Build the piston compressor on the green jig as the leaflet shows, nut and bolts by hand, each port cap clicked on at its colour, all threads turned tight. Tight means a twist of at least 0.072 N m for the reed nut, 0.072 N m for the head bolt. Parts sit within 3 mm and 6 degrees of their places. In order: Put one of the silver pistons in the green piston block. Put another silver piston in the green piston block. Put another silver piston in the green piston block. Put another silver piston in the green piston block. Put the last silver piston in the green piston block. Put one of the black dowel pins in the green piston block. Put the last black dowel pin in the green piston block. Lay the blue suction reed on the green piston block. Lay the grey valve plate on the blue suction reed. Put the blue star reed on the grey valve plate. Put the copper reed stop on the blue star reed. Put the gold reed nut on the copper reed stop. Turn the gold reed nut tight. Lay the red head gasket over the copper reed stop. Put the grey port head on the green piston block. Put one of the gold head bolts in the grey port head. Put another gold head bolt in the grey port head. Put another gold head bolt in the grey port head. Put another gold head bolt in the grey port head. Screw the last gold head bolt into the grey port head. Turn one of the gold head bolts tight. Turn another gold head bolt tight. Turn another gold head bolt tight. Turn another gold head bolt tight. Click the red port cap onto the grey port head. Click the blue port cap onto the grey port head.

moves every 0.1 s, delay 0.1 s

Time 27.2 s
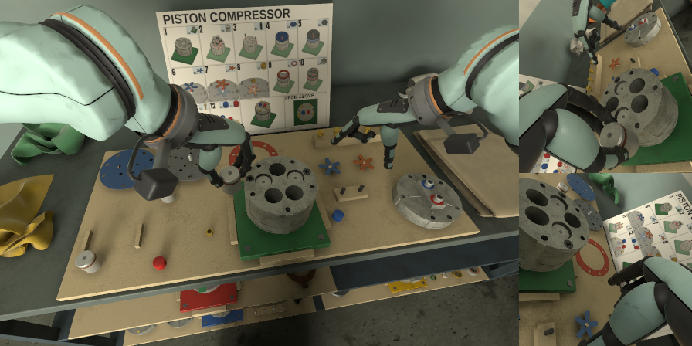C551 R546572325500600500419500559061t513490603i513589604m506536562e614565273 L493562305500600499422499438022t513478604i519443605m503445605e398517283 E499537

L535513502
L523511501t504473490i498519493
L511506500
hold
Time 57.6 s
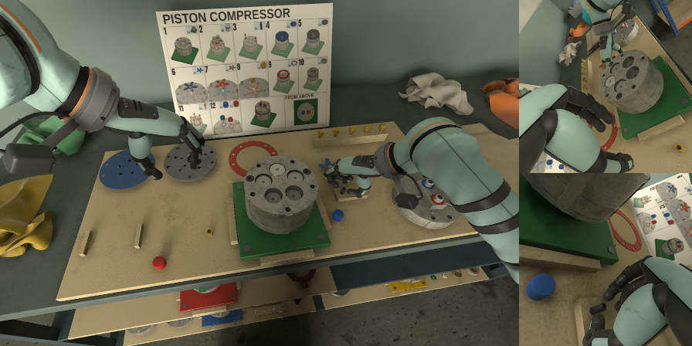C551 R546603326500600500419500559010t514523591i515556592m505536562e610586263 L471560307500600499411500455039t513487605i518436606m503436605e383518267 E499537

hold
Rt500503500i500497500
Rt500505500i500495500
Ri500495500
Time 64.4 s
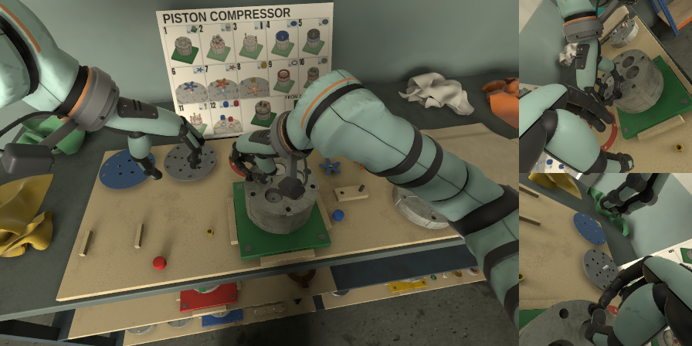C552 R497577316493600503420493559002t515527590i517546592m506538553e583570292 L471560307500600499411500455039t513487605i518436606m503436605e383518267 E499537

Rt500494501i500507500m500500501
Rt499495500i499509499m500499504
Rt499498500m500498506
Ri498504500m500499506
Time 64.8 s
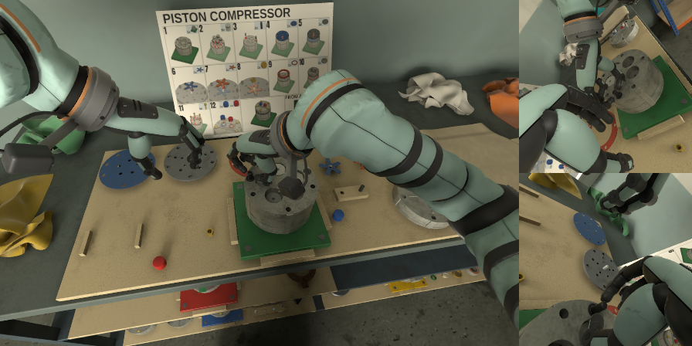C552 R497577316493600503420493559011t515522590i516553592m506537555e583570292 L471560307500600499411500455039t513487605i518436606m503436605e383518267 E499537

Rm500500505
R501498499
R502496499m500500502
R508490500
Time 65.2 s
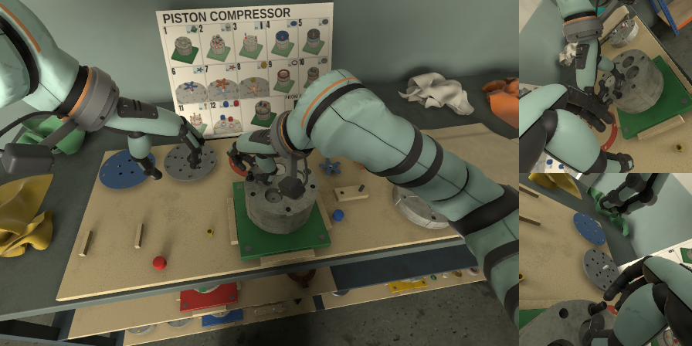C552 R497577316493600503420493559011t514523590i514556592m506537561e583570292 L471560307500600499411500455039t513487605i518436606m503436605e383518267 E499537

R516484502
R529483505500500499500e520491495
R541485507e529493489
R548488508499500499500e533495484
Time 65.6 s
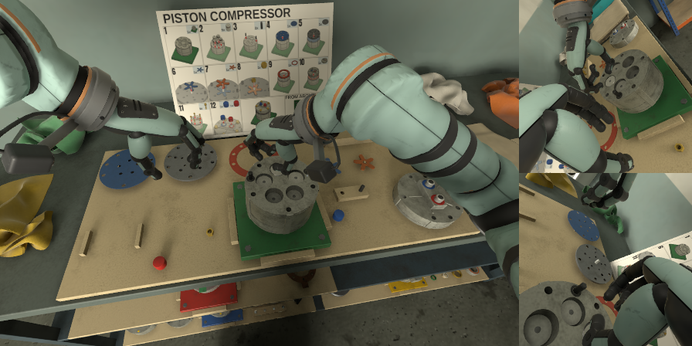C552 R507571318494600503420493559011t514523590i514556592m506536562e589567291 L471560307500600499411500455039t513487605i518436606m503436605e383518267 E499537

R550491508499500498500e533496481
R549497508e531498479
R549502508499500498500e529502477
R547511508499500498500e524509476
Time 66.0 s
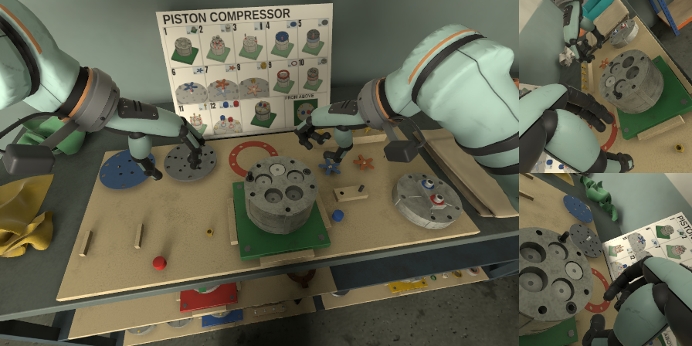C551 R528569322495600502419495559011t514523590i514556592m506536562e604565283 L471560307500600499411500455039t513487605i518436606m503436605e383518267 E499537

R542521508499500498500e519515475
R536531507499500498500e513521475
R531537505e508524476
R527539504500500498500e504525477
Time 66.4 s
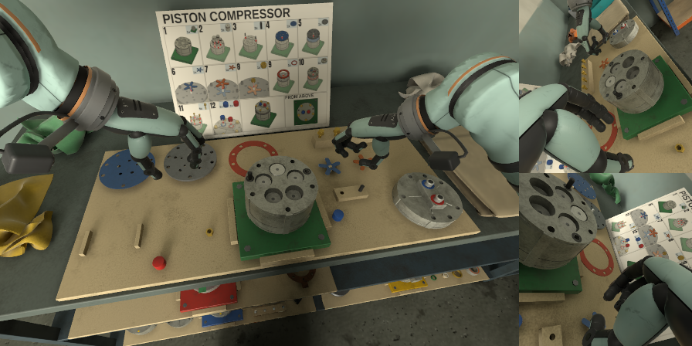C552 R546580325497600501419497559011t514523590i514556592m506536562e613571271 L470560307500600499411500455039t513487605i518436606m503436605e383518267 E499537

R524537503500500497500e501523480
R519530502e499518485
R514522502e499513490
R507510501e498506496
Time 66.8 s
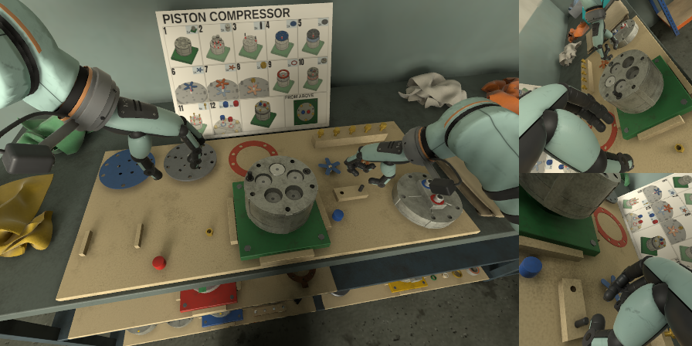C552 R556597327499600500419499559011t514523590i514556592m506536562e614582260 L470560307500600499411500455039t513487605i518436606m503436605e383518267 E499537

hold
hold
hold
R500499499
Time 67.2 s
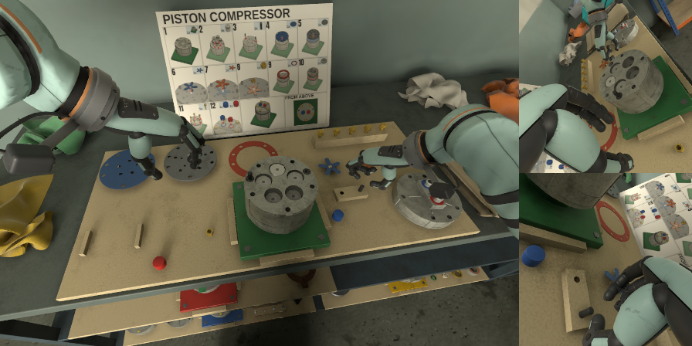C551 R557598328500600501419499559011t514523590i514556592m506536562e614583260 L471560307500600499411500455039t513487605i518436606m503436605e383519267 E499537

hold
R499502499
R498507499499501500500
R499511499
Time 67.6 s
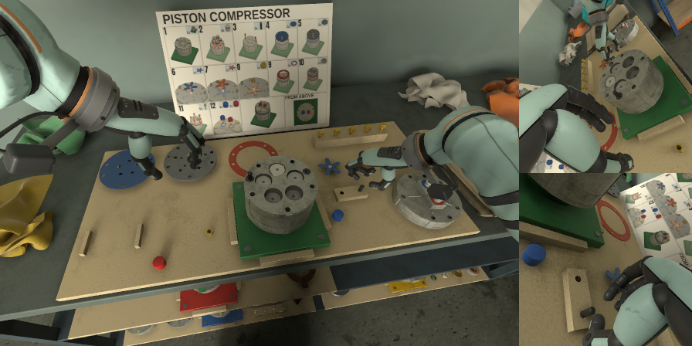C551 R557599328500600500419500559011t514523590i514556592m506536562e614583260 L471560307500600499411500455039t513487605i518436606m503436605e383518267 E499537

R500511499500500499500
R500507499
R499502499
hold
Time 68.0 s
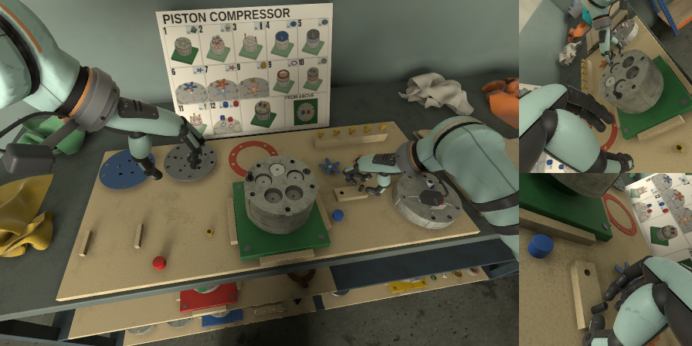C551 R556603328501600500419501559011t514523590i514556592m506536562e613586259 L471560307500600499411500455039t513487605i518436606m503436605e383518267 E499537

hold
Rt500505500i500495500
hold
Ri501495500
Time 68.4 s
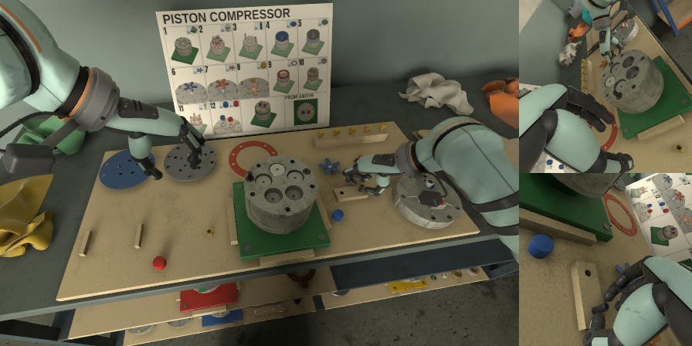C551 R556603327501600500419501559008t514525590i515554592m506536562e613586259 L471560307500600499411500455039t513487605i518436606m503436605e383518267 E499537

Ri501494500
Rt500501500i501495500
Rt500501500i500494500
Rt500503500i500495499
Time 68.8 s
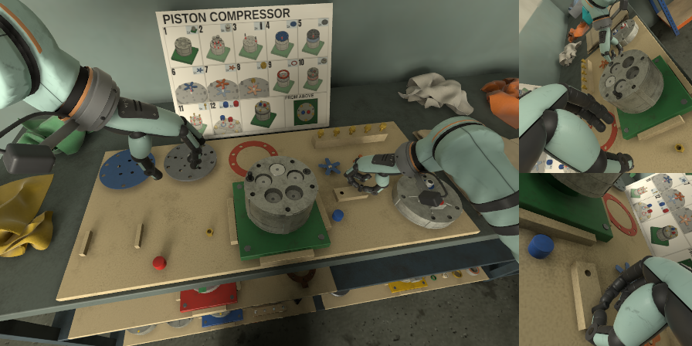C551 R556603327501600500419501559001t514528591i516547592m506536562e613586259 L471560307500600499411500455039t513487605i518436606m503436605e383518267 E499537

Rt500499500i500499499
Rt501502499i501498498
Rt501504497i501496497m500500498
Rt501506497i501495497m500500497
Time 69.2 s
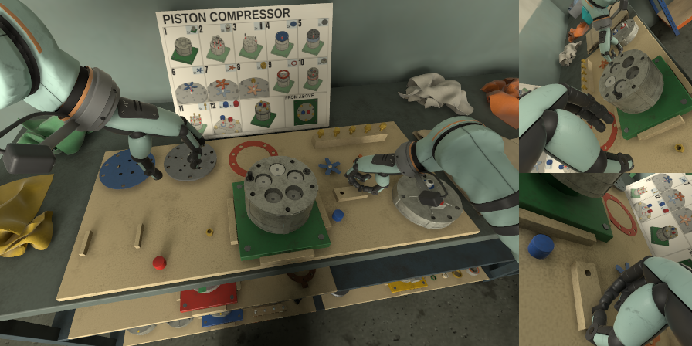C551 R556603328501600500419501559000t515528591i516545591m506536562e613586259 L471560307500600499411500455039t513487605i518436606m503436605e383519267 E499537

hold
Rt501506498i501494498m500500497
hold
Rm500500497
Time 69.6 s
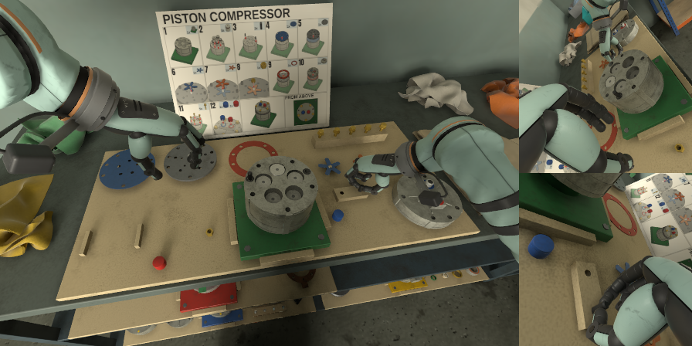C551 R556603327501600500419501559000t515529590i516544592m506537558e613586259 L471560307500600499411500455039t513487605i518436606m503436605e383518267 E499537

Ri501494497
hold
Rm500500498
hold
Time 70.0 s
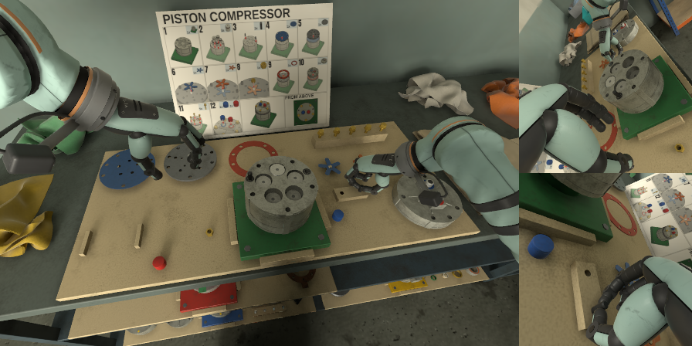C551 R556603328501600500419501559000t515529590i517544592m506537555e613586259 L471560307500600499411500455039t513487605i518436606m503436605e383518267 E499537

hold
R499498499m500501498
hold
hold
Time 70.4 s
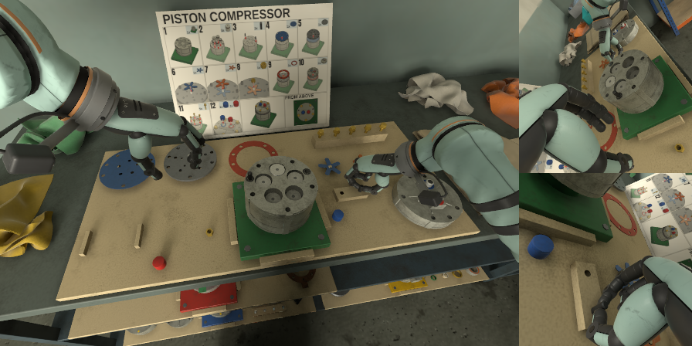C551 R556603328501600500419501559000t515529590i517544592m506537553e613586259 L470560307500600499411500455039t513487605i518436606m503436605e383518267 E499537

Rt500505498i500496498
Rt500502499i500499499
Rt500499500i500501500m500500501
Rt500498500i500501500
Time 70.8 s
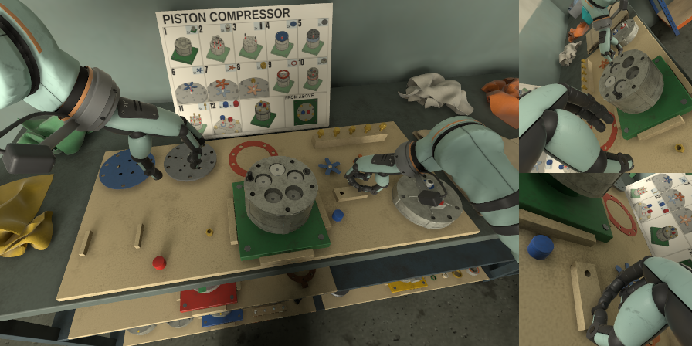C551 R556603328501600500419501559001t514528590i517545592m506538553e613586259 L470560307500600499411500455039t513487605i518436606m503436605e383518267 E499537

Rt500498500i500502500
Rt500497500i500502500
Rt500495500i500507500m500499501
Rt500494500i499509500m500499504
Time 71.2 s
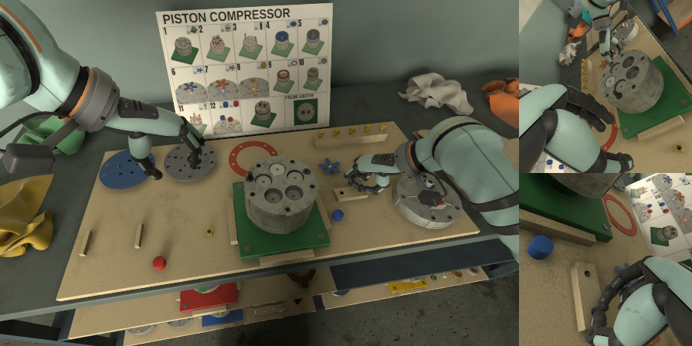C551 R556603328501600500419501559004t514526590i517547592m506538554e613586259 L471560307500600499411500455039t513487605i518436606m503436605e383518267 E499537

Rt500497500i498508499m500499506
Rt501500500
Rt500502500m500500504
R500498499m500500503
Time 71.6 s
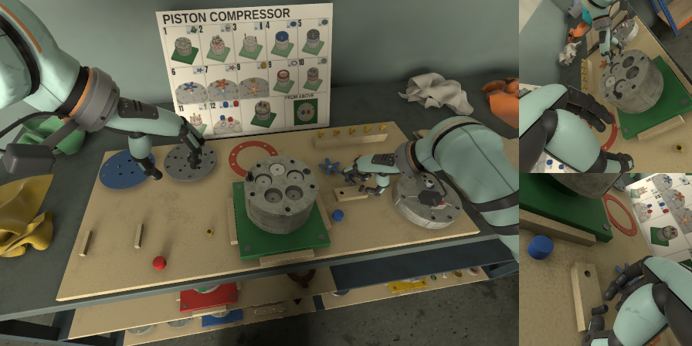C551 R556603328501600500419501559011t514522590i515556591m506536559e613586259 L471560307500600499411500455039t513487605i518436606m503436605e383518267 E499537

R500496499
R500489499
R500483499
R500482499
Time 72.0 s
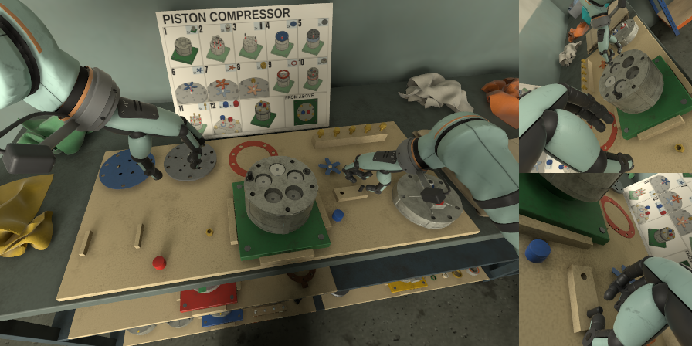C551 R556600328501600500419500559010t514523590i515556591m506536562e613585259 L471560307500600499411500455039t513487605i518436606m503436605e383519267 E499537

R500483499e500494506
R500489499e499498504
hold
hold
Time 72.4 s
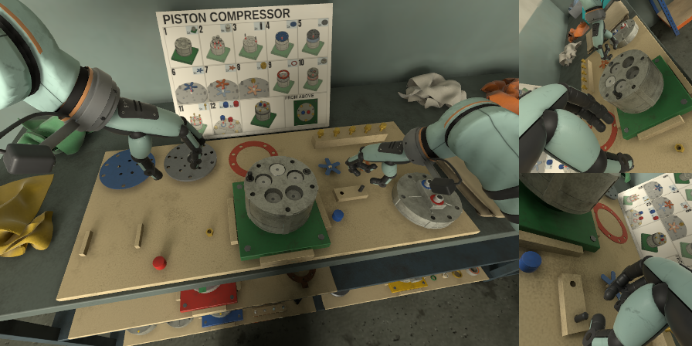C551 R556595328500600500419500559010t514523590i515556591m506536562e614581261 L471560307500600499411500455039t513487605i518436606m503436605e383518267 E499537

hold
R500503498
R501507498
R501505498500500501500
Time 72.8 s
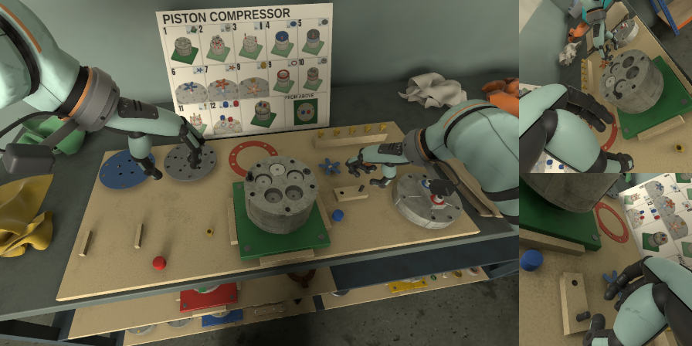C551 R556597327501600500419501559010t514523590i515556591m506536562e614582261 L471560307500600499411500455039t513487605i518436606m503436605e383518267 E499537

hold
hold
hold
R500505500
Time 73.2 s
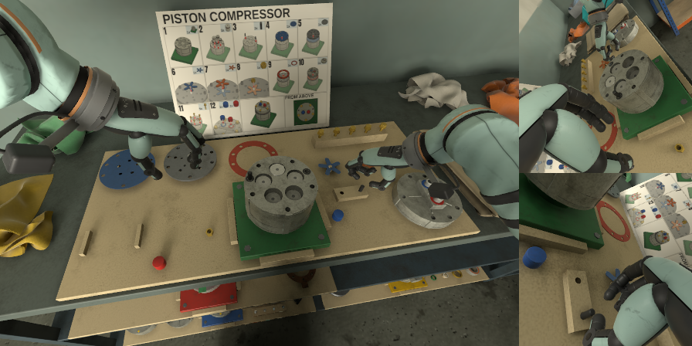C551 R557598327500600500419500559010t514523590i515556591m506536562e614583260 L470560307500600499411500455039t513487605i518436606m503436605e383518267 E499537

R500511500
R500511500
R500509499
R499505499
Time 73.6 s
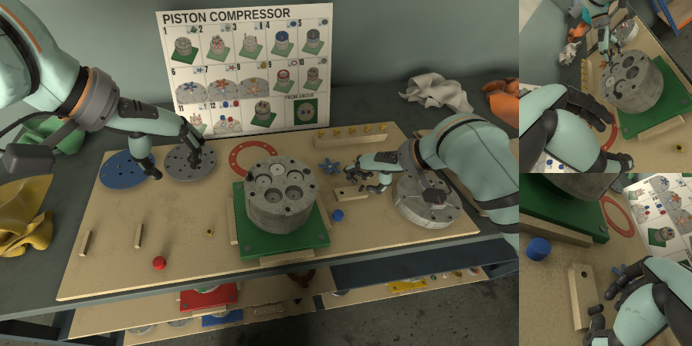C551 R557602328500600500419500559010t514523590i515556591m506536562e613585259 L470560307500600499411500455039t513487605i518436606m503436605e383518267 E499537

hold
hold
Rt500502500i500498500
Rt500504500i500495500
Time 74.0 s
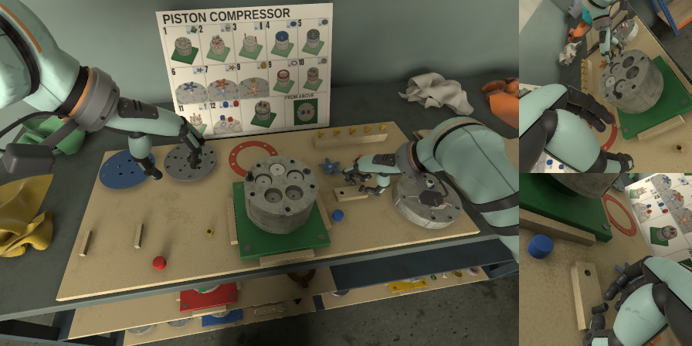C551 R556603328500600500419500559010t514523590i515556591m506536562e613586258 L471560307500600499411500455039t513487605i518436606m503436605e383518267 E499537

hold
Ri501495500
Rt501502500i501495500
Ri500495500
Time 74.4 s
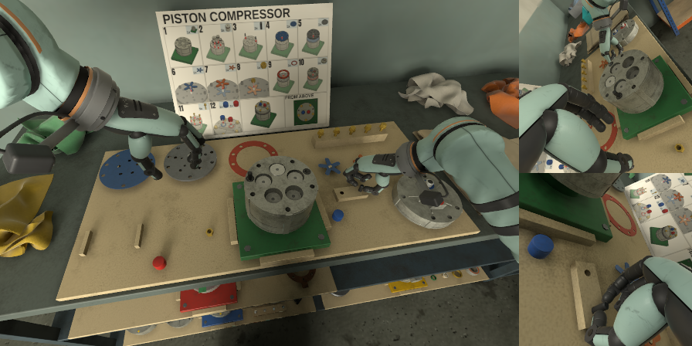C551 R556603328500600500419500559004t514527590i515551591m506536562e613586258 L471560307500600499411500455039t513487605i518436606m503436605e383518267 E499537

Rt500502500i500495500
Rt500503500i501495500
Rt500501500i501495500
Rt500501499i500499499
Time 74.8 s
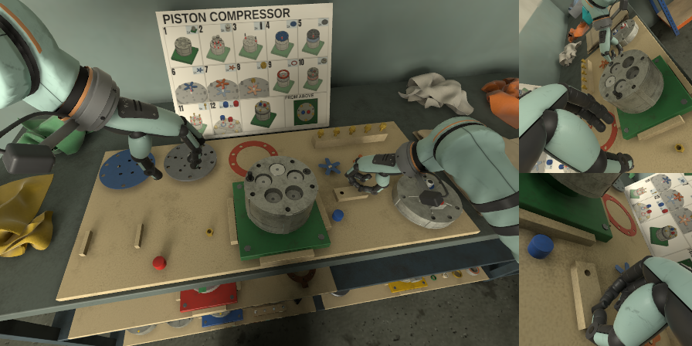C551 R556603328500600500419500559000t515529591i516545592m506536562e613586258 L471560307500600499411500455039t513487605i518436606m503436605e383518267 E499537

Rt500503498i500498498m500500498
Rt501503498m500500497
Rt501505498i501496498
Rm500500497
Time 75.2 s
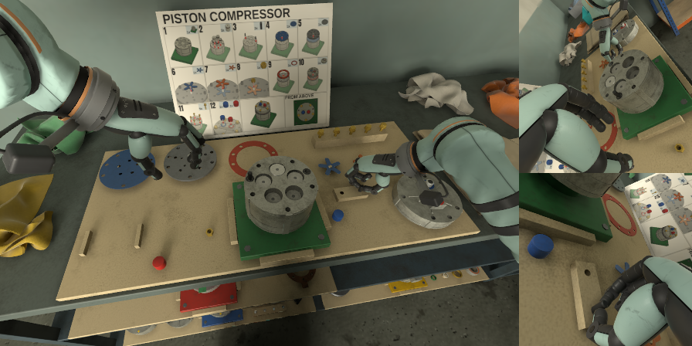C551 R556603328500600500419500559000t515529590i516545591m506536559e613586258 L470560307500600499411500455039t513487605i518436606m503436605e383518267 E499537

hold
Rm500500497
R500497499
R500495500m500500497
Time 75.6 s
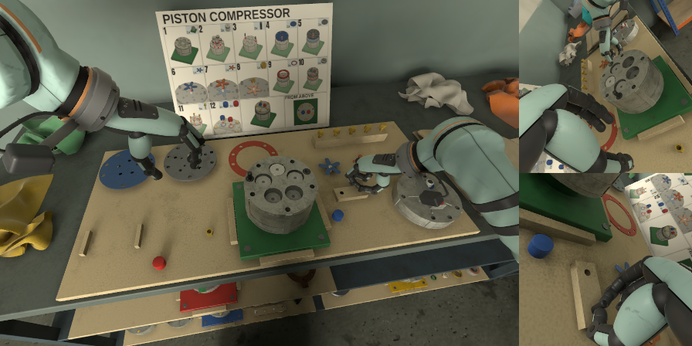C551 R556603328500600500419500559000t515529590i516545591m506536557e613586258 L470560307500600499411500455039t513487605i518436606m503436605e383518267 E499537

R499493500
R499491499t501505498
R500489499i501495498m500501499
R500486499m500501499
